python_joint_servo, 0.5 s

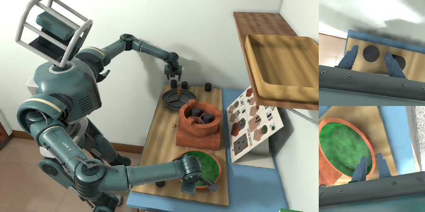R joints 85 38 -94 64 -72 70 -148, 596 -219 85, 7 35 -93, -17 -92 -36, 24. L joints 92 77 -105 90 -114 83 -73, 426 573 82, 0 42 -91, 100 0 0, 62. Torso joints 387. Base. Camera 574 -750 876, -15 78 -61, 98 17 -2
right.servo_j([1.490, 0.663, -1.639, 1.111, -1.264, 1.228, -2.583])
right.gripper.move(0.024)
left.servo_j([1.602, 1.352, -1.833, 1.571, -1.995, 1.450, -1.280])
left.gripper.move(0.062)
torso.move(0.387)
base.move(0.000, 0.000, 0.000)

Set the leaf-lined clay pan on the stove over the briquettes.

right.servo_j([1.490, 0.661, -1.639, 1.109, -1.264, 1.229, -2.583])
left.servo_j([1.554, 1.333, -1.848, 1.549, -2.007, 1.395, -1.254])
left.gripper.move(0.031)
